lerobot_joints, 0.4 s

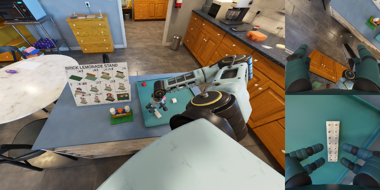R joints 41 88 -80 126 -116 61 143, 303 -345 37, 0 0 -100, 15 99 0, 34, tips 19 -25 109, 19 26 110, -19 25 109, -19 -25 109. L joints 2 136 27 86 139 -113 108, 354 353 565, 0 0 -100, 0 -100 0, 112, tips 19 66 131, 19 -66 131, -19 -66 131, -19 66 131. Torso joints 803. Base. Head -41 52. Camera 108 -50 645, 46 -40 -79, -66 -75 0
{"right_j1.pos": 41.3, "right_j2.pos": 88.2, "right_j3.pos": -79.6, "right_j4.pos": 125.9, "right_j5.pos": -115.9, "right_j6.pos": 60.7, "right_j7.pos": 143.1, "right_grip.pos": 31, "right_thumb_x.pos": 18.6, "right_thumb_y.pos": -24.9, "right_thumb_z.pos": 109.3, "right_index_x.pos": 18.6, "right_index_y.pos": 25.6, "right_index_z.pos": 109.9, "right_middle_x.pos": -18.6, "right_middle_y.pos": 25.2, "right_middle_z.pos": 109.4, "right_ring_x.pos": -18.6, "right_ring_y.pos": -24.8, "right_ring_z.pos": 109.2, "left_j1.pos": 1.8, "left_j2.pos": 135.7, "left_j3.pos": 27.2, "left_j4.pos": 86.1, "left_j5.pos": 138.7, "left_j6.pos": -113.3, "left_j7.pos": 107.7, "left_grip.pos": 100, "left_thumb_x.pos": 18.6, "left_thumb_y.pos": 66.1, "left_thumb_z.pos": 131.1, "left_index_x.pos": 18.6, "left_index_y.pos": -66.1, "left_index_z.pos": 131.0, "left_middle_x.pos": -18.6, "left_middle_y.pos": -66.1, "left_middle_z.pos": 131.0, "left_ring_x.pos": -18.6, "left_ring_y.pos": 66.1, "left_ring_z.pos": 131.1, "t1.pos": 802.5, "forward.pos": 0.0, "left.pos": 0.0, "turn_left.pos": 0.0, "pan.pos": -41.4, "tilt.pos": 52.4}

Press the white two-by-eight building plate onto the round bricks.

{"right_j1.pos": 39.1, "right_j2.pos": 84.5, "right_j3.pos": -81.1, "right_j4.pos": 121.8, "right_j5.pos": -119.1, "right_j6.pos": 58.0, "right_j7.pos": 144.0, "right_grip.pos": 31, "right_thumb_x.pos": 18.6, "right_thumb_y.pos": -25.6, "right_thumb_z.pos": 109.6, "right_index_x.pos": 18.6, "right_index_y.pos": 25.7, "right_index_z.pos": 110.1, "right_middle_x.pos": -18.6, "right_middle_y.pos": 24.8, "right_middle_z.pos": 109.5, "right_ring_x.pos": -18.6, "right_ring_y.pos": -24.2, "right_ring_z.pos": 108.5, "left_j1.pos": 1.8, "left_j2.pos": 135.7, "left_j3.pos": 27.2, "left_j4.pos": 86.1, "left_j5.pos": 138.7, "left_j6.pos": -113.3, "left_j7.pos": 107.7, "left_grip.pos": 100, "left_thumb_x.pos": 18.6, "left_thumb_y.pos": 66.1, "left_thumb_z.pos": 131.1, "left_index_x.pos": 18.6, "left_index_y.pos": -66.1, "left_index_z.pos": 131.0, "left_middle_x.pos": -18.6, "left_middle_y.pos": -66.1, "left_middle_z.pos": 131.0, "left_ring_x.pos": -18.6, "left_ring_y.pos": 66.1, "left_ring_z.pos": 131.1, "t1.pos": 802.5, "forward.pos": 0.0, "left.pos": -0.1, "turn_left.pos": 0.0, "pan.pos": -41.2, "tilt.pos": 52.4}
